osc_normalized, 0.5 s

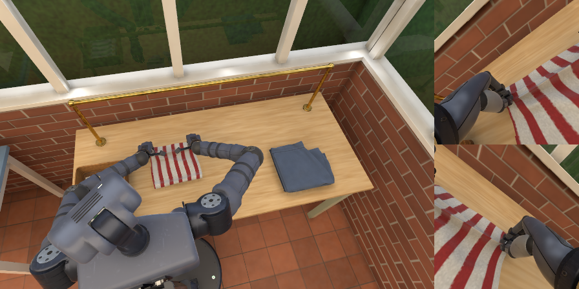R 588 -265 35, 9 6 -99, 99 -6 9, 0, tips 15 38 125, 21 51 126, 4 50 125, -12 47 122, -27 49 109. L 610 -52 35, 8 -8 -99, -99 13 -9, 0, tips 14 -41 124, 21 -49 125, 4 -50 126, -13 -47 122, -28 -49 109. Base. Camera -104 -151 1273, 46 -19 -87, -32 -95 3

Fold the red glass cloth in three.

[-0.047, 0.005, 0.197, 0.004, -0.020, -0.003, 1.00, 0.000, 0.000, 0.000, 0.000, 0.000, 0.000, 0.000, 0.000, 0.000, 0.000, 0.000, 0.000, 0.000, 0.000, 0.000, -0.053, 0.001, 0.197, -0.007, -0.017, 0.015, 1.00, 0.000, 0.000, 0.000, 0.000, 0.000, 0.000, 0.000, 0.000, 0.000, 0.000, 0.000, 0.000, 0.000, 0.000, 0.000, 0.000, 0.000, 0.000]
